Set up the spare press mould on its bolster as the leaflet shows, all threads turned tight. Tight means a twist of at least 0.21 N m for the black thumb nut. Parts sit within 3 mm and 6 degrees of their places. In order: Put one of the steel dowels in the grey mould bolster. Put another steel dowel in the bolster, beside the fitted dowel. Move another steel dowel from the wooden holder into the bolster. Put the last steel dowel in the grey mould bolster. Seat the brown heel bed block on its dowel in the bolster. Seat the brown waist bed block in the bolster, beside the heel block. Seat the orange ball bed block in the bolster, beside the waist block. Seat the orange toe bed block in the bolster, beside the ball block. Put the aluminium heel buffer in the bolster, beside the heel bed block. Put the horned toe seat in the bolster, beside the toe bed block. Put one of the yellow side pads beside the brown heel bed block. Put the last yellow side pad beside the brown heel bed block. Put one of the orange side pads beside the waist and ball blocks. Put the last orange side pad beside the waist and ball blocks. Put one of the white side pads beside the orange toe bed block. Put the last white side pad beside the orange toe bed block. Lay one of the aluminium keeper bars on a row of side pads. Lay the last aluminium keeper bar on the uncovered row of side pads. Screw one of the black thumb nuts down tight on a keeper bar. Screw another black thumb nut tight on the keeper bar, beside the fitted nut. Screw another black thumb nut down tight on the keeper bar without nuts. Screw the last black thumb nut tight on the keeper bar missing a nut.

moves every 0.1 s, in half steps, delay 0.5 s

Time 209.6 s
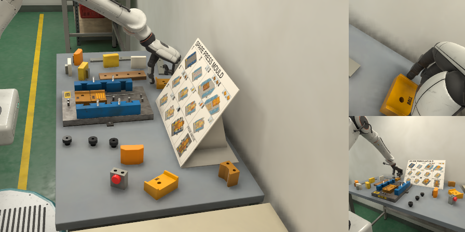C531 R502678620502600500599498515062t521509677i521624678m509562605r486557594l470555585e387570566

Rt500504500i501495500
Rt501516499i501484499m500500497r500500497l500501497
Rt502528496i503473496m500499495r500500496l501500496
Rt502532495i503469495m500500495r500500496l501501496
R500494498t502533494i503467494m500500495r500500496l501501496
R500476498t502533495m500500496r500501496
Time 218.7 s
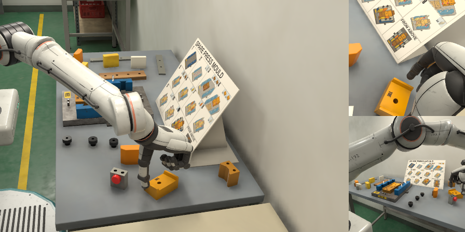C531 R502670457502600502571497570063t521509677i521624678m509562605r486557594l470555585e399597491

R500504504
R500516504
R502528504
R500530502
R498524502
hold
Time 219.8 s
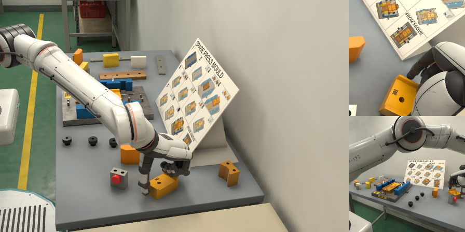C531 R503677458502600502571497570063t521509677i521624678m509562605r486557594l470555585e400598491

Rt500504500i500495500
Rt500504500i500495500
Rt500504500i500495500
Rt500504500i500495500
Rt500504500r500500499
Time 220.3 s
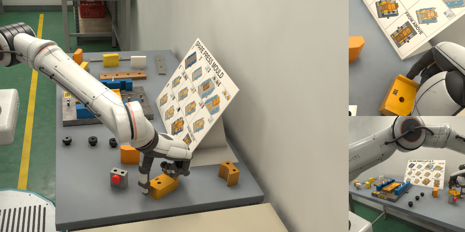C531 R503677458502600501572498569058t522512677i522620678m509562605r486557594l470555585e400597491

Rt500516499i501484499m500500497r500501496l501501497
Rt501528496i502473496m500499495r500500496l501501496
Rt502531495i503469495r500500496
R498488502t502533495i503467494m500500495r500500496l501501496
R498464502m500500496r500500496
R496434508500498500500m500500496r500501496l500501497
R493406520500494500500m500500496r499501496l500501497
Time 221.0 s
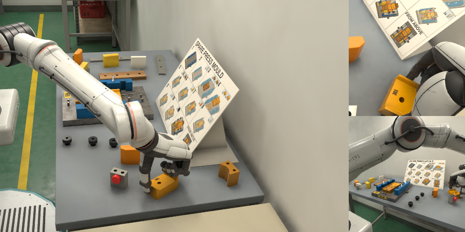C531 R503677458502600501572498569051t521517677i521614678m509562603r486557591l470556583e400597491

R485406547500488500500m500500496r499501496l500501497
R472430586500478500500m500500496r499501496l500501497
R465462616500470502500i504467494m500501496l500501497
R460484628500466502500
R458494632502464502500m500502498r500502498
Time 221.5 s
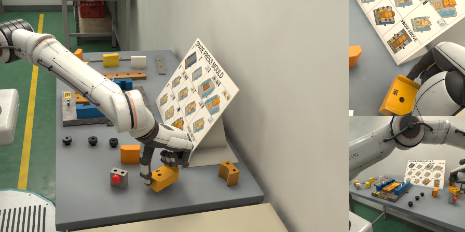C531 R502667459502600501571498570049t521517677i521614678m509562596r486558585l470558577e399595492

R458498632502466502500
R460496632502466504500
R460496630502466504500
R460498628504466502500
R458498630504466502500
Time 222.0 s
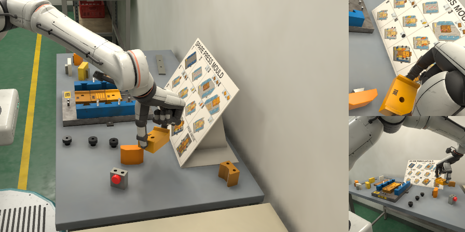C531 R494655486503600501552498585050t521517677i522614678m509563590r486559581l469559573e393579504

R458498632502464502500
R458498630502464502500
R460498628502466502500
R460498630502468502500
R460500626502468502500
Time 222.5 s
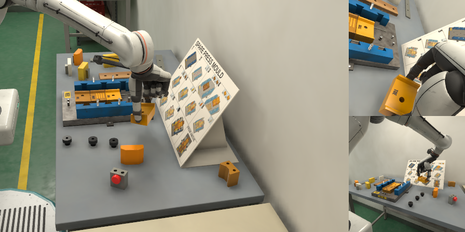C531 R484655521502600501522498597050t521517677i522614678m509564589r486560580l469559573e387568519

R462504620504468502500
R470516594504474502500
R480534555502486502500
R491536519
R496520504
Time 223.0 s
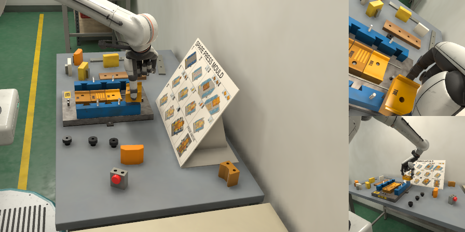C531 R473655556501600501490499599050t521517677i522614678m509564589r486560580l469559573e383563532

R498504500504500500500
hold
hold
hold
hold
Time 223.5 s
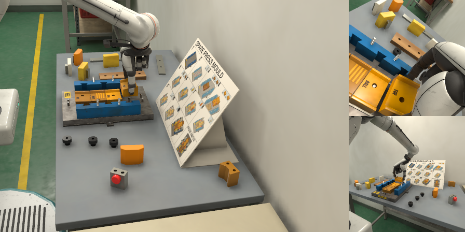C531 R468661573500600501475499597050t521517677i522614678m509564589r486560579l469559573e385564539

R498498498
hold
R498498498
hold
Rt503533495r500501500
R498500500
R498512500
R498526500
R498526500
R498516500
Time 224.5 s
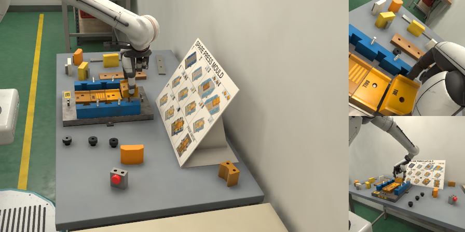C531 R468662573500600503475497597050t521517677i522614678m509564589r486560580l469559573e385564539

R498516498
R498522498
R498516500
hold
hold
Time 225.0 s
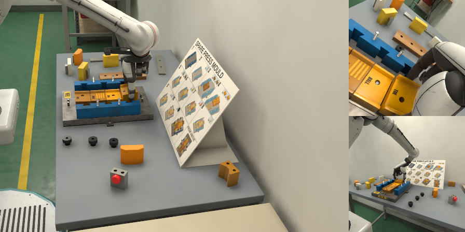C531 R468667573499600503475497597050t522517677i522614678m509564589r486561580l469559573e386565539

Rt502527496i502473496
Rt501510499i501490499
Rt500499500i500501500
R498498498t500499500i500501500
Rt500499500i500501500
Rt500498500i500501500
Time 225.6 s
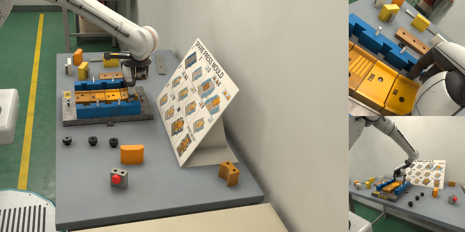C531 R468671573500600502475498597051t522517677i521614678m509564589r486561580l469559573e388566539

Rt500495500i500504500m500499502r500499501l500499501
Ri500506500m500499508r500499502l501497504
Rt500498500i500504500m500499508r500497509l500498504
Ri500501500m500500509r500498506l501498508
Rm500499508r500499504
R498484500m500499506r500500503l500500504
R498468500m500500504l500500503
R498460500r500500503
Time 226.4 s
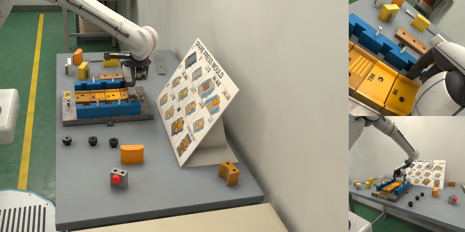C531 R468670573500600503475497597060t522511677i521621678m509563592r486560581l469558574e388566539

R498462500r500500503l501500502
R498476500r500500503l501500501
hold
hold
R501474488500506500500t500502500i500498500
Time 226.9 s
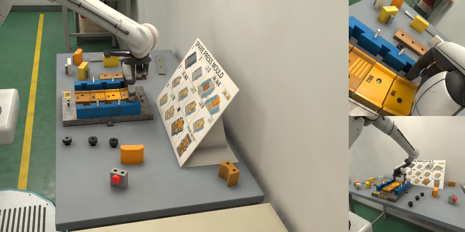C531 R468667573500600503475497597060t522511677i521622678m509562605r486558590l469556583e386565539

R500452470500516500500t500508500i500492500
R500456430500536500500t500512500i500488500
R501480394500556500500t500511500i500488500
R502492374500568500500t499499500i500499500
R502496372500570500500t500507499i501492499m500499498r500500499l500500498
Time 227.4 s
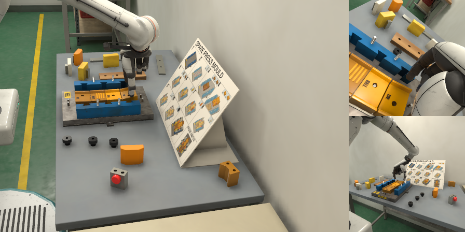C531 R468662573500600503475497597060t522511677i521622678m509562605r486557593l470556585e385564539

R502498366500572498500t499500500i500497500m500499500r500500501l500499500
R501500364498572498500t500504500l500500501
R501500366496570498500t500507500i500494500m499500500r499500500l501500500
R502498372496570498500t501518497i501483497m500500496r500500496l501501497
R502498368496572500500t500502500i500499500m500501500r500499500l501500500
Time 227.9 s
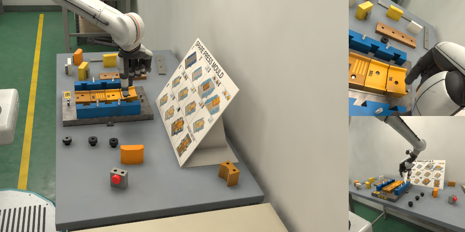C531 R469654549500600503520497598044t521521677i521610678m509562605r486557593l470556585e371557531

R502498368496572500500t500494501i499508501r500500502l500500501
R502500368496570498500r500500502
R502498370494570498500m500500501
R502498368494572500500
R504502370494570500500
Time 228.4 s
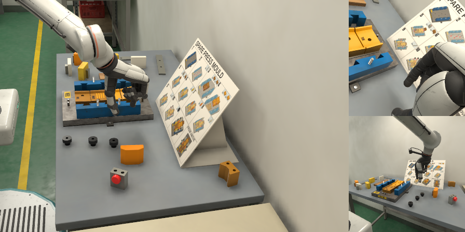C531 R470655516502600503573497568025t522533676i522598677m509561603r486557592l470556583e361554527

R505522386494562498500
R504544408494550498500
R501554446494530500500
R501550480494512500500
R500530498
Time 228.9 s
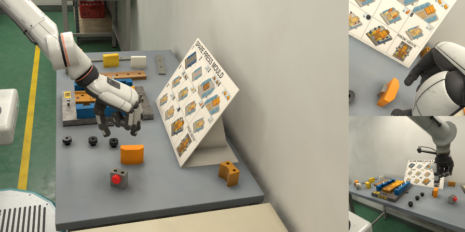C531 R471655476502600502600498500035t522527677i521605678m509562605r486557594l470556584e358554523

R498512502
hold
hold
hold
hold
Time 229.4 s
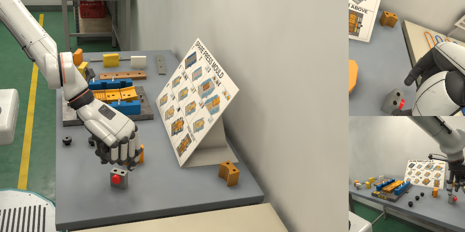C531 R472666459502600501595498469035t522527677i521605678m509562605r486557594l470556584e364556519

R500498504
hold
hold
hold
R502512500
R504526500
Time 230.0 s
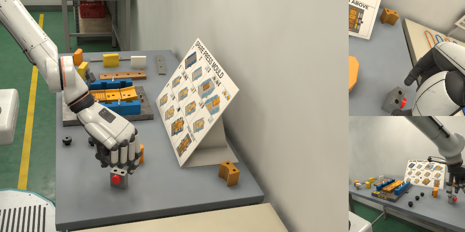C531 R472667459502600499595497469035t522527677i521605678m509562605r486557594l470556584e364556519

R502532500
R500528500
R498516500
R498504502
hold
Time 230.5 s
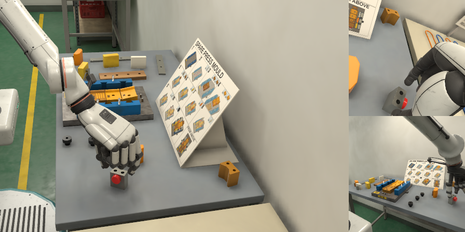C531 R473670459502600499595498469035t522527677i521605678m509562605r486557594l470556584e365557518

hold
Rt500504500i500497500
Rt500507500i500495500
Ri500495500
Rt500505500i500495500
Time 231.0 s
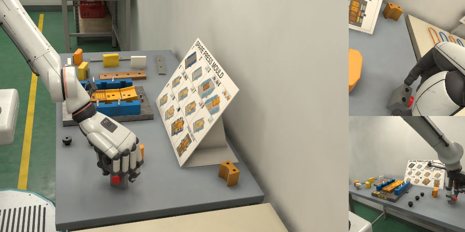C531 R473674459502600499595498469035t522527677i521605678m509562605r486557594l470556584e367558517

Rt500504500i500495500
Rt500499500i500495500
Ri500498500
Rt500510498i501491498m500500498r500500498l500500499
Rt501520495i502483495m500499495r500500496l501500496
Rt502526493i503476493r500500496
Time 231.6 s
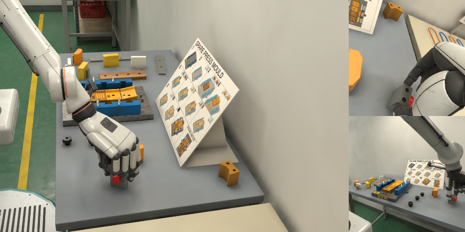C531 R473674459502600499595497469026t522534677i522600678m509562605r486557594l470556584e367558517

R498494500m500500495r500500496l501501496
R500474500m500500495r500500496l501501496
R498448504m500500496r500500496
R491418515500492500500m500500496r500501496l500501497
R482404529500482500500m500500496r499501496l500501497
R467424554500466500500m500500496r499501496l500501497
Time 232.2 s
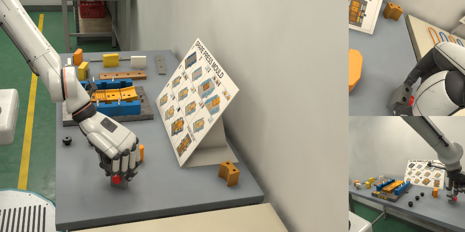C531 R473674459502600499595497469021t522537676i522596678m509561601r486557590l470556581e367558517

R453454579502452502500m500501496l500501497
R442478595502442502500r500502498l500501498
R437490606502434502500m500502498
R433498614504430502500
R433500614506430502500r499502499
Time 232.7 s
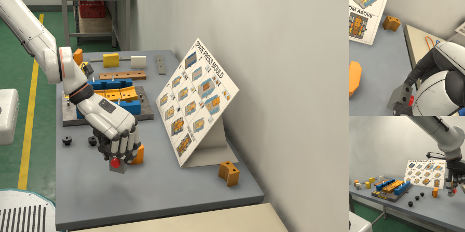C531 R471659462503600499597497475021t522537676i522596678m509562594r486558584l470558576e360554522

R433500614506430502500
R435500614506430504500
R433500614504428504500
R433500614504430504500
R432500618506428506500
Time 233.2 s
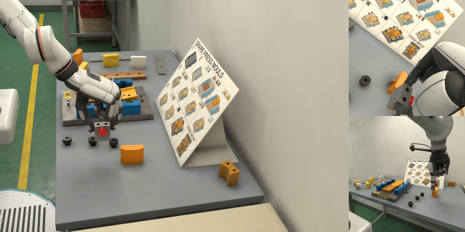C531 R454652492504600498593497537022t522537676i522596678m509564589r486559580l469559573e345550533

R435500614506428506500
R433500614504428504500
R433500616504430504500
R437510610506434504500
R444528597506440504500
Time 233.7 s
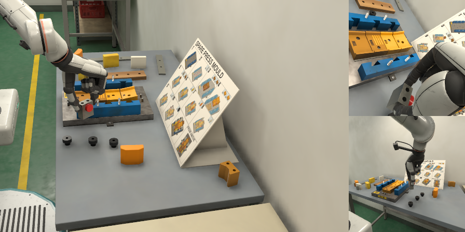C531 R437652520504600500556498583022t522537676i522596678m509564589r485561580l469559573e338550537

R458542569504456504500
R478548535504478504500
R491538509
R498518502
hold
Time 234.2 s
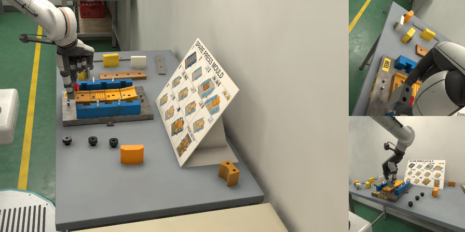C531 R418654553502600501489499599022t522537676i522596678m509564589r485561580l469559573e334550539

hold
hold
hold
R500500498
hold
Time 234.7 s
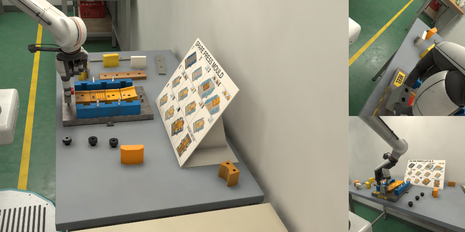C531 R414663560500600502474498596022t522537676i522596678m509564589r485561580l469559573e338550538

hold
R500498498
R500498498502500498500
R498498498
R498504498
R500510498
R500516500
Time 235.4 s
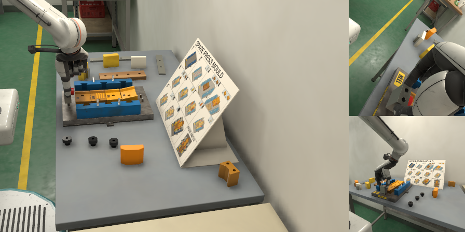C531 R414663560500600503474497597022t522537676i522596678m509564589r485561580l469559573e339550538

R500518500
R498510500
R498502498
hold
hold
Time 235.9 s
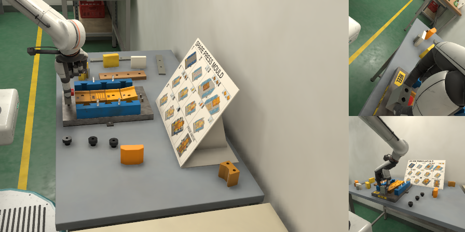C531 R414664559501600504474496596022t522537676i522596678m509564589r485561580l469559573e339550538

R500500500t501518496i502482496
Rt501506499i501494499
Rt500499500i500501500
Rt500499500i500501500
Rt500498500i500501500
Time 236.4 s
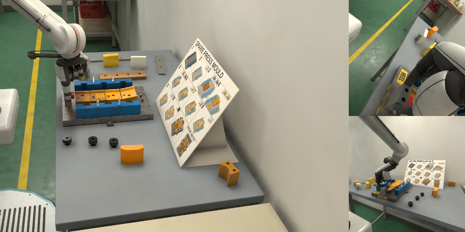C531 R414667559501600504474497596022t522537676i522596678m509564589r485561580l469559573e341550538

Rt500498500i500502500
Rt500494500i500505500m500499503r500499502l500499502
Rt500489500i500511500m500499508r500498506l501498505
Rt500490500i500510500m500498510r500499504l500499504
Rm500499510r500498509l501498507
Ri500502500m499500507
Rt500499500i500501500m499500505r500499506l501499505
R500494500r500500503
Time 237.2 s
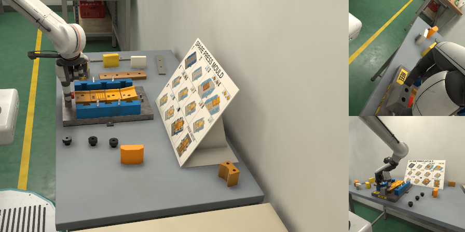C531 R414667559501600504474497596031t521530676i521602678m509563591r486560581l469558574e341550538

R500474500l501500502
R500448498
R500414498
R506392496500504500500
R529384482500518504500
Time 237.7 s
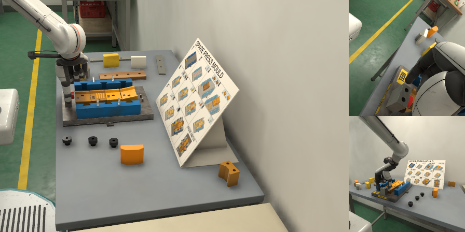C531 R414666559501600504474496596043t521522676i521611678m508561605r486557593l469556583e341550538

R556398463499534508500
R588436445501552510500
R606476433499564510500
R619496423499570510500
R619502423501572508500
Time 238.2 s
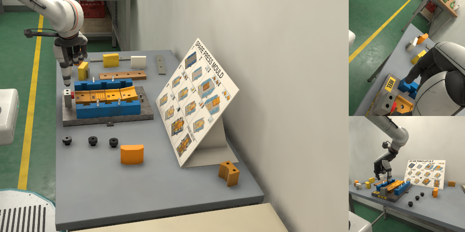C531 R415646559502600504476497597043t521522676i521611678m508561605r486557594l470556584e332550539

R617502423502572504500
R613500423502570502500
R613500423502572502500
R613500423504572500500
R615500421504572498500
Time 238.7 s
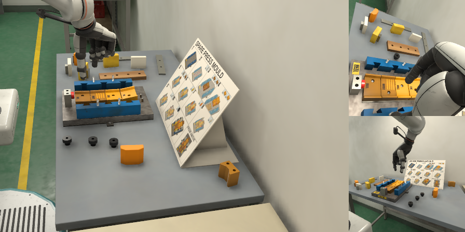C531 R441634542494600506531497595043t521522676i521611678m508561605r486557594l470556584e343550537

R613500421504572498500
R615500421506574496500
R613500425506572496500
R609500427504570494500
R605498430504566494500
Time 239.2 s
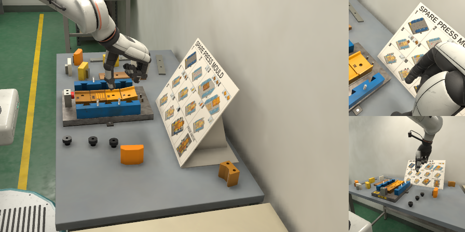C531 R475634520492598516586498551043t521522676i521611678m508561605r486557594l470556584e361554528

R596498436504564492500
R592498440503560492500
R588498443503558492500
R590498444503558492500
R588500445503556492500
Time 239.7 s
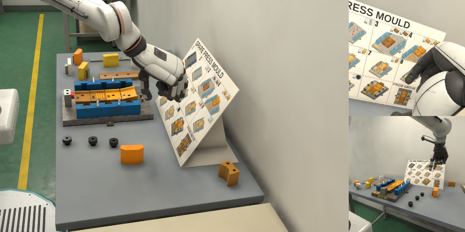C531 R506635500504597526599500487043t521522676i521611678m508561605r486557594l470556584e376561522

R581504451501552490500
R573512455499548492500
R567514458501544492500
R560542464500538494500
R546582471498532494500
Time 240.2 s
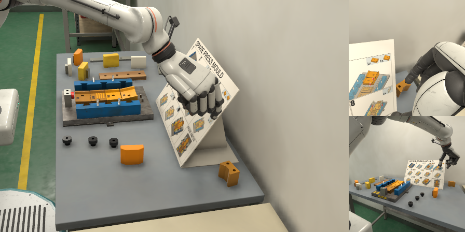C531 R532634484520595525578500438043t521522676i521611678m508561605r486557594l470556584e392572519

R529608484498520496500
R512604495498508496500
R500590500
R496572502
R496544502
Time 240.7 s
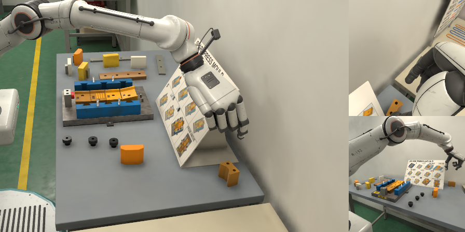C531 R548642473531593517552499414043t521522676i521611678m508561605r486557594l470556584e407587517

R498518502
R498502502
hold
hold
hold
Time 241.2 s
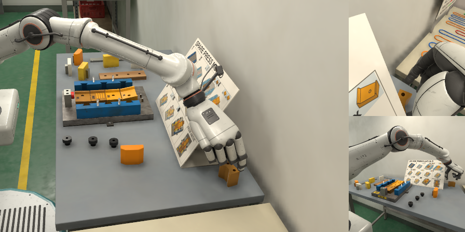C531 R551666471534593515546497411043t521522676i521611678m508561605r486557594l470556584e411595517

hold
R496496502
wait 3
R498474502
R498448500
R498420500
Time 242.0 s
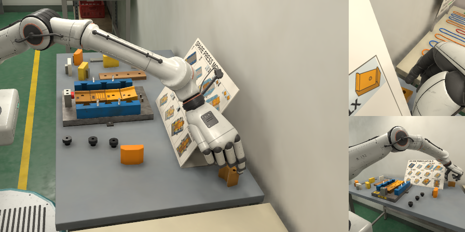C531 R551667471534593514546497411043t521522676i521611678m508561605r486557594l470556584e411595517

R496410500
R498418502
R498442502
R498470502
hold
hold
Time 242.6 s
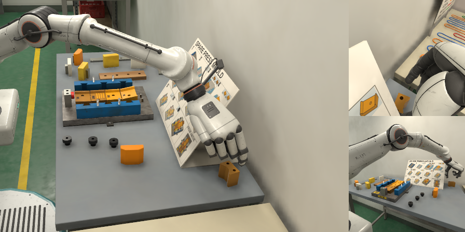C531 R551655471535593514546497411043t521522676i521611678m508561605r486557594l470556584e410592518

R498522500
R498550500
R498576500
R498584502
R496574502
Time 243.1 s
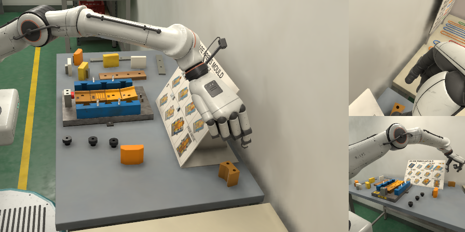C531 R551644471534593515546497411043t521522676i521611678m508561605r486557594l470556584e410593518

R496552502
R496522502
R498506502
hold
hold
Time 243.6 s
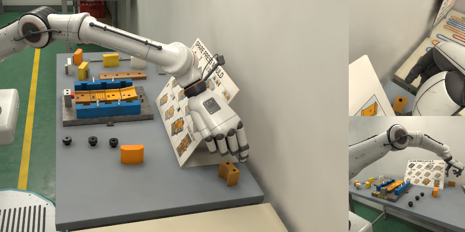C531 R551662471534593515546497411043t521522676i521611678m508561605r486557594l470556584e411594517

R498510498
R498524496
R500532498
R498526500
R498514502500500500500
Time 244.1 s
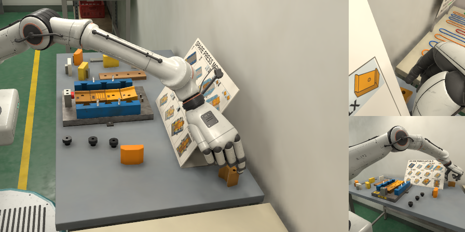C531 R551667471534593515546497411043t521522676i521611678m508561605r486557594l470556584e411595517

hold
hold
hold
Rt500506500i500495500
hold
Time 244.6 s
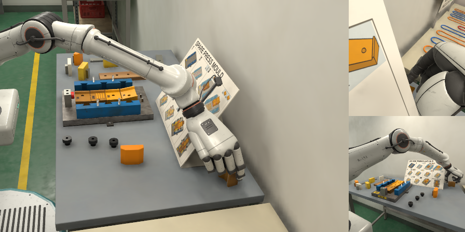C531 R551673471534593515546497411043t521522676i521611678m508561605r486557594l470556584e413597517

Rt500505500i500495500
Rt500504500i500495500
Rt500504500i500495500
Rt500504500i500495500
Ri500496499
Rt501513498i501487498m500501497r500500497l500500498
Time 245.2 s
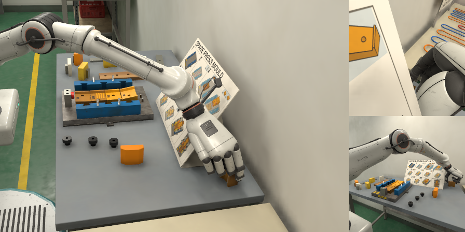C531 R551674471534593515546497411037t521526677i521607678m508561605r486557594l470556584e413597517

Rt501522495i502478495m501500495r500500496l501500496
Rt502525494i503476494r500500496
R498484500t502526494i503474494m500500495r500500496l501501496
R498460500m500500496r500500496l501501496
R498426500m500500496r500501496
R498394500m500500496r500501496l500501497
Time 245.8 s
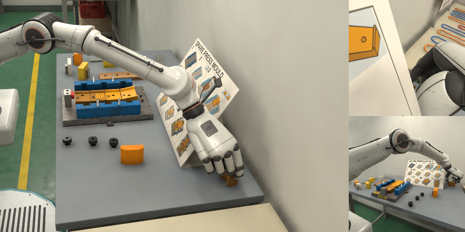C531 R551674471534593515546497411031t521530677i522603678m509562603r486557592l470556583e413597517

R486376503
R465374508500502500500i503475494m500500496r500501496l500501497
R445400513
R429446516500502502500m500501497r499501497l500501498
R417478517500504502500
